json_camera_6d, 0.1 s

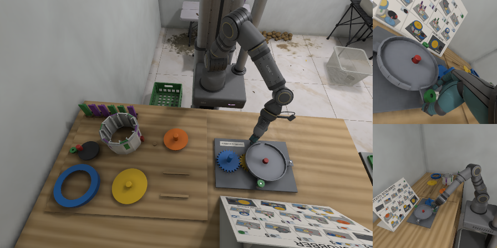R 300 66 813, 0 53 85, -67 63 -39, 23, tips 12 15 105, 12 64 105, 5 37 62. Base. Camera 1621, 0 -53 -85
{"arm": {"position": [0.300, 0.066, 0.813], "rotation": [0.742, 0.571, -0.352, -0.671, 0.629, -0.393], "gripper": 0.023, "thumb": [0.012, 0.015, 0.105], "index": [0.012, 0.064, 0.105], "middle": [0.005, 0.037, 0.062]}, "base": [0.000, 0.000, 0.000]}

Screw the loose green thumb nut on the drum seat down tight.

{"arm": {"position": [0.300, 0.066, 0.813], "rotation": [0.742, 0.571, -0.352, -0.671, 0.629, -0.393], "gripper": 0.020, "thumb": [0.013, 0.019, 0.105], "index": [0.012, 0.061, 0.105], "middle": [0.005, 0.037, 0.062]}, "base": [0.000, 0.000, 0.000]}
